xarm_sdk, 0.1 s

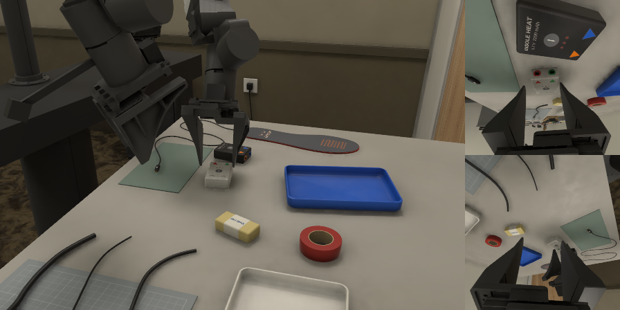R 456 -243 889, 22 35 -91, -85 53 0, 62. L 480 -51 792, 19 -53 -82, 94 35 -1, 56. Camera 816 -656 1129, -41 81 -43, 89 45 0
right.set_servo_cartesian([455.7, -243.0, 889.5, -179.9, 24.4, -122.1])
right.set_gripper_position(703)
left.set_servo_cartesian([480.3, -51.3, 791.5, -179.4, 34.5, 110.7])
left.set_gripper_position(638)

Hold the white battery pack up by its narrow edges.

right.set_servo_cartesian([463.5, -223.7, 883.5, -179.9, 27.0, -115.3])
left.set_servo_cartesian([473.5, -51.1, 814.4, -180.6, 37.2, 111.2])
left.set_gripper_position(439)
